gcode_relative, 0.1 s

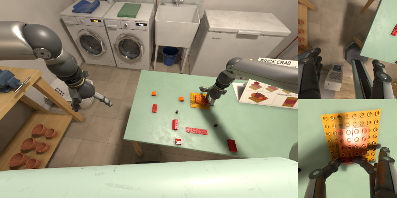R 546 -425 847, 1 1 -100, 98 -19 1, 25, tips 0 -22 144, 23 87 141, 0 21 146, -23 79 145. L 421 242 1060, 0 0 -100, 0 -100 0, 126, tips 0 76 145, 23 -74 147, 0 -74 147, -23 -74 147. Base. Camera 125 -3 1528, 56 -2 -83, -4 -100 0

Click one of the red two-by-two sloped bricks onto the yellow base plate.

T1 G91 G1 X0.1 Y0.4 Z0.4 A0.0 B0.0 C0.0 S9.7
